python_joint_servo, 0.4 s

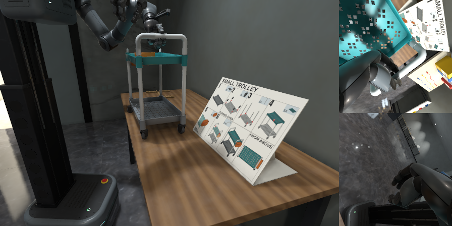R joints 113 54 -120 91 133 -108 167, 486 -261 493, -31 14 -94, -66 -74 11, 25, tips 17 26 123, 25 68 124, 6 68 124, -13 41 67. L joints 26 12 -32 107 46 -72 158, 576 -104 445, 33 -94 -5, 0 -5 100, 12, tips 17 -33 123, 25 -61 124, 6 -61 125, -13 -42 57. Torso joints 853. Base. Camera 643 -893 413, -4 94 -35, 100 5 0
right.servo_j([1.966, 0.947, -2.101, 1.596, 2.315, -1.877, 2.922])
right.gripper.move(0.025)
right.move_thumb(0.017, 0.026, 0.123)
right.move_index(0.025, 0.068, 0.124)
right.move_middle(0.006, 0.068, 0.124)
right.move_ring(-0.013, 0.041, 0.067)
left.servo_j([0.458, 0.216, -0.552, 1.866, 0.801, -1.253, 2.766])
left.gripper.move(0.012)
left.move_thumb(0.017, -0.033, 0.123)
left.move_index(0.025, -0.061, 0.124)
left.move_middle(0.006, -0.061, 0.125)
left.move_ring(-0.013, -0.042, 0.057)
torso.move(0.853)
base.move(0.000, 0.000, 0.000)

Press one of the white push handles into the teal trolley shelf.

right.servo_j([1.962, 0.942, -2.100, 1.586, 2.314, -1.880, 2.918])
right.move_thumb(0.017, 0.027, 0.123)
right.move_index(0.025, 0.067, 0.124)
left.servo_j([0.449, 0.214, -0.561, 1.840, 0.796, -1.233, 2.747])
left.gripper.move(0.000)
left.move_thumb(0.022, -0.065, 0.107)
left.move_index(0.024, -0.043, 0.117)
left.move_middle(0.006, -0.043, 0.116)
